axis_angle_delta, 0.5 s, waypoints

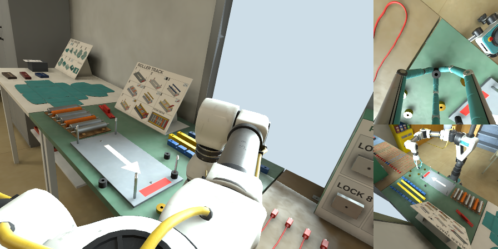R 549 -324 15, 0 0 -100, -26 97 0, 18, tips 0 -13 199, 14 8 200, -15 9 199. Base. Camera 232 -589 453, 62 69 -38, 78 -61 16

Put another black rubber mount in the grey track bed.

position: -0.3 0.4 2.2; gripper: 0.4; thumb: 0.0 0.8 -0.3; index: -1.2 -0.8 -0.5; middle: 1.2 -0.7 -0.4
base: 0.0 0.0 0.0
